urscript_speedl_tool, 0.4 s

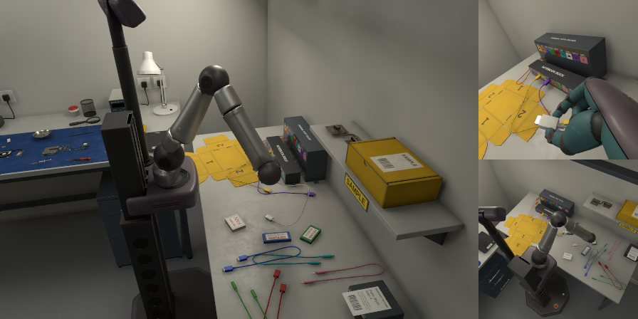R 49 759 1158, -52 59 62, 77 0 64, 7, tips 16 31 125, 16 62 126, 7 45 65, -10 42 58, -22 41 53. Base. Camera 1819, -2 53 85, 100 4 0

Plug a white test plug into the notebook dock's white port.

speedl(in_tool([0.170, 0.030, -0.015, -0.56, 0.22, 0.35]), a=5)
rq_move(255)
set_thumb([0.000, 0.000, 0.000])
set_index([0.000, 0.000, 0.000])
set_middle([0.000, 0.000, 0.000])
set_ring([0.000, 0.000, 0.000])
set_little([0.000, 0.000, 0.000])
set_base([0.000, 0.000, 0.000])
